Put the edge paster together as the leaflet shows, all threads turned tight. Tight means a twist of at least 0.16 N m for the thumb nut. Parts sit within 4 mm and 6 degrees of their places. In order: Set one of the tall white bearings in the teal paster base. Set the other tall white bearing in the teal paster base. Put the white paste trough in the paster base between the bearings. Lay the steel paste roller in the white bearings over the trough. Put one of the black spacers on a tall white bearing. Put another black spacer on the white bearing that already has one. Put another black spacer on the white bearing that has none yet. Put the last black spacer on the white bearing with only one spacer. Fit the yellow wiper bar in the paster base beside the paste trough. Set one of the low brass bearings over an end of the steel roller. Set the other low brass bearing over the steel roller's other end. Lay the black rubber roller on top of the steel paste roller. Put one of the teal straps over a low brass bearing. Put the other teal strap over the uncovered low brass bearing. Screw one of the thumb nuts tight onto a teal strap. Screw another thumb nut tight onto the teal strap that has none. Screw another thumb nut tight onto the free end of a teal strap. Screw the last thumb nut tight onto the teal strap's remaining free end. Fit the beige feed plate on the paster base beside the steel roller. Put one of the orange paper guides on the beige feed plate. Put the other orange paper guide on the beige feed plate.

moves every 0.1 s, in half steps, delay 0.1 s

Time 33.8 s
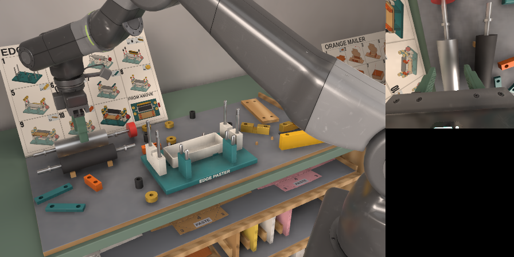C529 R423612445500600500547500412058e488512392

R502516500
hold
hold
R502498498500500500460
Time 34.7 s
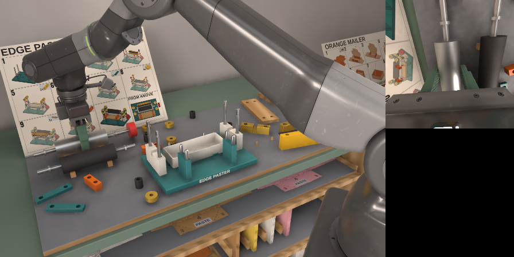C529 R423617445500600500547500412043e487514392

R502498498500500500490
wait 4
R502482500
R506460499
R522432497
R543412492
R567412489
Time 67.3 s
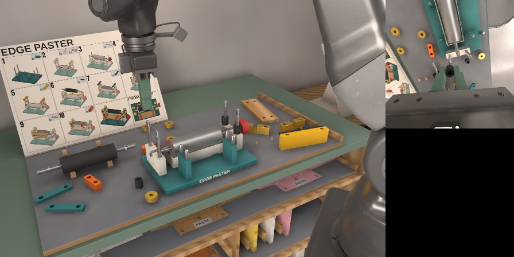C529 R470584426500600500530500405016e525471375

R502524500
R502516500
R502512500
R502510498
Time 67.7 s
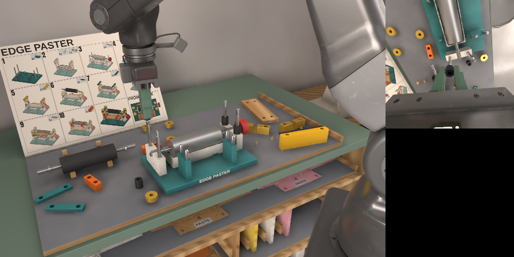C529 R470588427500600500530500405016e523472376

R502512498
R502516500
R502518500
R502514500
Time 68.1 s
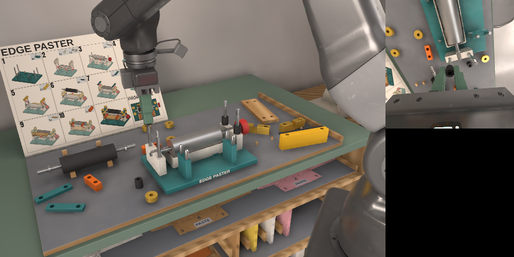C529 R470592427500600500530500405016e521473377

R502506498
R502504498
hold
R500504500
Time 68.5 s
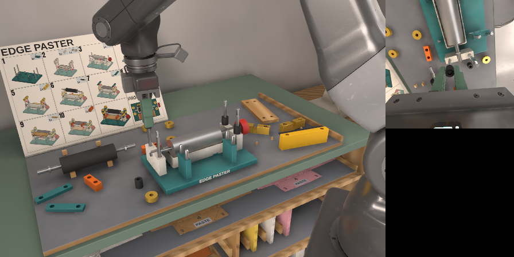C529 R470594426500600500530500405016e520474378

R500504500
hold
R502500500
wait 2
R502510498
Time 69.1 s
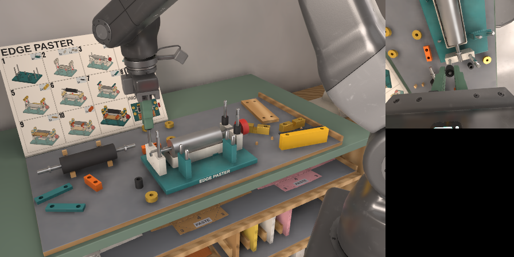C529 R470595427500600500530500405016e520475378

R502524498
R502540498
R502546500
R502540500
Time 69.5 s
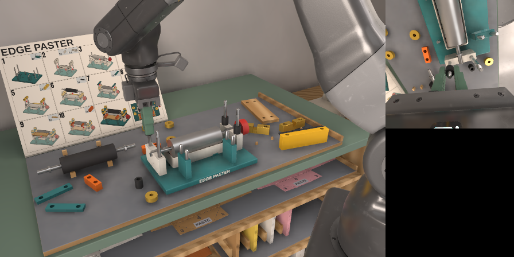C529 R470600426500600500530500405016e517477379

R502526500
hold
R502502498
hold
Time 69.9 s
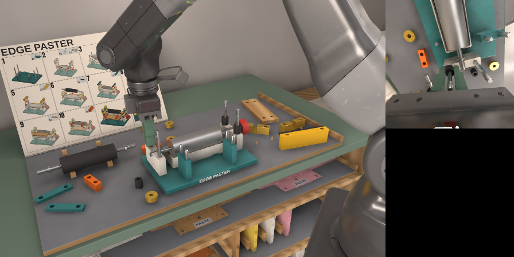C529 R470606426500600500530500405016e514479381

hold
R502498500500500500510
R502498500500500500508
hold
hold
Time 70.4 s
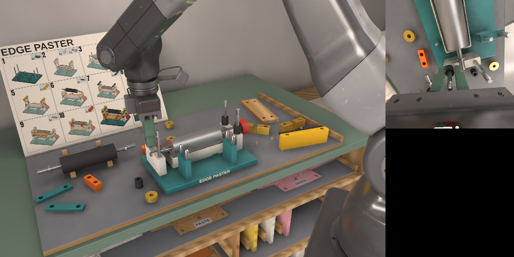C529 R470606426500600500530500405027e514479381

hold
hold
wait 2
R502482500
R502462498
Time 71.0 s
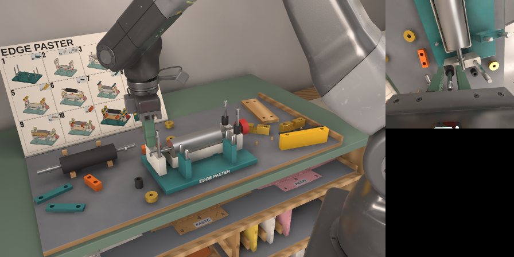C529 R470606426500600500530500405024e514479381

R502436498
R499418496500500500503
R497418486500496500500
R494438471500492500507
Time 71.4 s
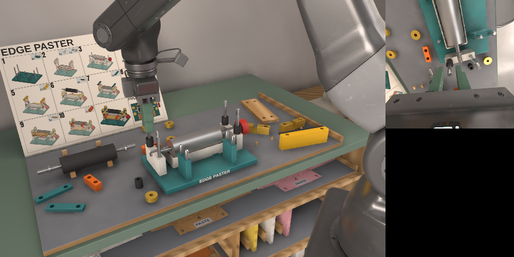C529 R470596426500600500530500405024e520474377

R489474449500488500500
R483510432500484500500
R480548429500482500500
R483574434500484500500
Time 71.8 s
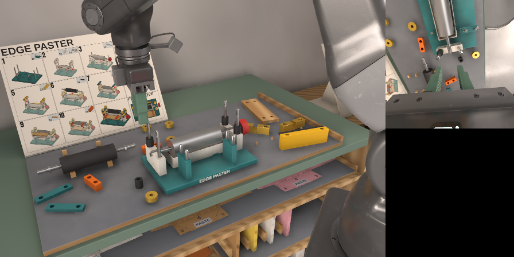C529 R467587416500600500539500408031e523470371

R491582457500490500500
R497576478500494500500
R501556494
R502534498
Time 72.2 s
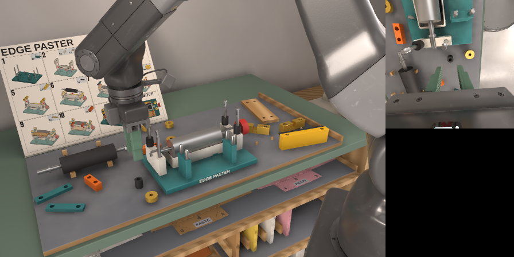C529 R465604407501600500546500411031e514476370

R502514500
hold
hold
hold
hold
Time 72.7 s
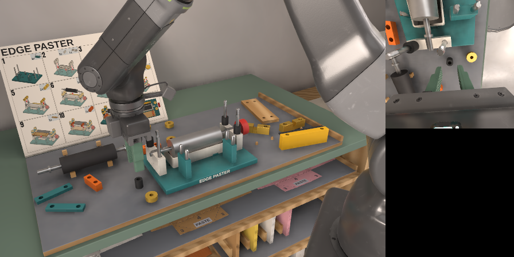C529 R465608406501600500547500412031e511478371

R502512500
R504528499
R504546499
R502554500
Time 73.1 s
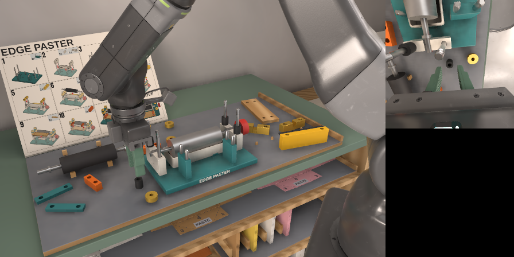C529 R465611406501600500547500412031e509479371

R502544500
R502526500500500502500
R502510500
hold
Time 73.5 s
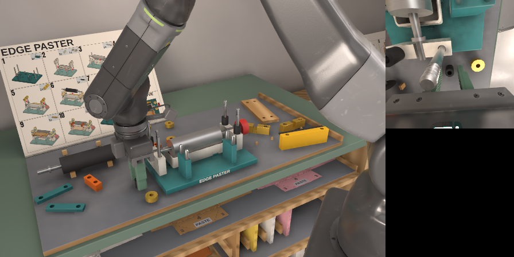C529 R465621407500600500547500412031e504484374

hold
R502500500500500500468
hold
hold
hold
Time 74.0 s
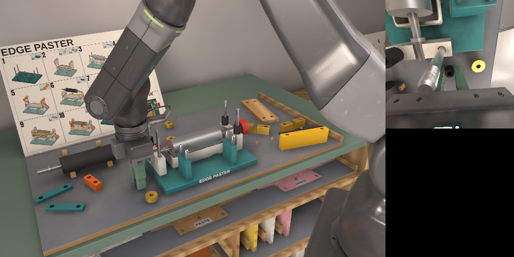C529 R465621407500600500547500412017e503485374

hold
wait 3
R502484500
R502468500
R502440500
